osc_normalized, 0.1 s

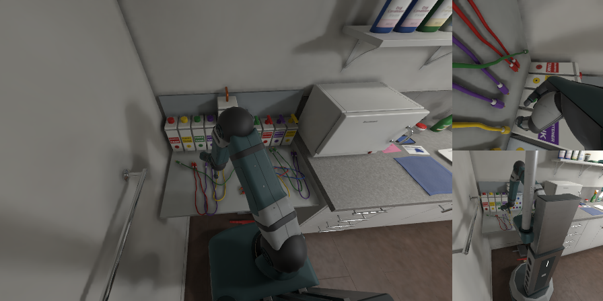R 619 160 913, 61 -33 -72, 50 86 3, 15, tips 15 26 124, 15 68 125, 6 43 74. Base. Head -10 49. Camera 17 160 1661, 64 -11 -76, -17 -99 0

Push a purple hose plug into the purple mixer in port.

[-0.028, 0.003, -0.043, -0.001, 0.000, 0.006, 0.69, 0.000, 0.000, 0.000, 0.000, 0.000, 0.000, 0.000, 0.000, 0.000, 0.000, 0.000, 0.000, 0.000, 0.000]
